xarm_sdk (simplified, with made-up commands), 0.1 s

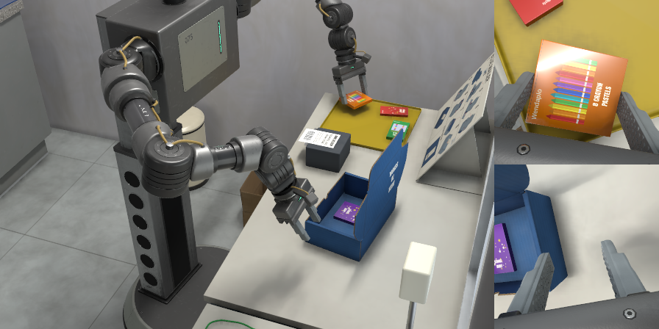R 562 -207 145, 34 24 -91, -1 -97 -26, 50. L 343 573 49, 34 -15 -93, -41 -91 0, 85. Base. Camera 1109 -1316 1252, -44 67 -59, 85 52 -4
right.set_servo_cartesian([562.4, -206.5, 145.0, -164.2, -19.3, -5.8])
right.set_gripper_position(389)
left.set_servo_cartesian([343.3, 572.5, 49.0, -180.0, -21.9, -24.3])
left.set_gripper_position(654)
base.move(0.0, 0.0, 0.0)

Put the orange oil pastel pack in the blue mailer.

right.set_servo_cartesian([562.2, -206.7, 145.1, -164.1, -19.3, -5.8])
left.set_servo_cartesian([343.4, 572.6, 64.8, -180.0, -22.0, -24.3])
left.set_gripper_position(623)
